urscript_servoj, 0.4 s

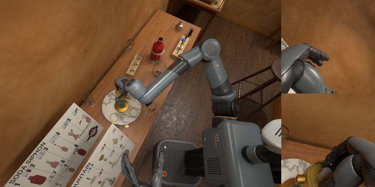R joints 126 73 -125 113 81 -77 111, 607 -290 255, 0 0 -100, 60 -80 0, 28, tips 16 23 124, 25 68 125, 6 68 125, -13 42 58. L joints 31 49 7 130 -114 49 -77, 477 54 496, 20 -98 7, -98 -20 -2, 96, tips 17 13 122, 29 -106 123, 6 -107 125, -18 -107 121. Torso joints 606. Base. Camera 537 85 1012, -5 -44 -90, -99 -10 10
servoj([2.2006, 1.2778, -2.1794, 1.9689, 1.4121, -1.3397, 1.9375]) # right
rq_move(181) # right
set_thumb([0.016, 0.023, 0.124]) # right
set_index([0.025, 0.068, 0.125]) # right
set_middle([0.006, 0.068, 0.125]) # right
set_ring([-0.013, 0.042, 0.058]) # right
servoj([0.5403, 0.8576, 0.1177, 2.2675, -1.9841, 0.8605, -1.3368]) # left
rq_move(0) # left
set_thumb([0.017, 0.013, 0.122]) # left
set_index([0.029, -0.106, 0.123]) # left
set_middle([0.006, -0.107, 0.125]) # left
set_ring([-0.018, -0.107, 0.121]) # left
set_torso([0.606])
set_base([0.000, 0.000, 0.0000])

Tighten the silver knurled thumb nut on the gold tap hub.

servoj([2.1046, 1.5765, -2.0894, 2.0657, 1.3547, -0.8916, 1.0499]) # right
rq_move(180) # right
set_thumb([0.017, 0.024, 0.124]) # right
set_middle([0.006, 0.069, 0.125]) # right
set_ring([-0.013, 0.041, 0.066]) # right
servoj([0.5373, 0.8575, 0.1193, 2.2675, -1.9833, 0.8593, -1.3383]) # left
set_base([0.000, 0.000, -0.0002])
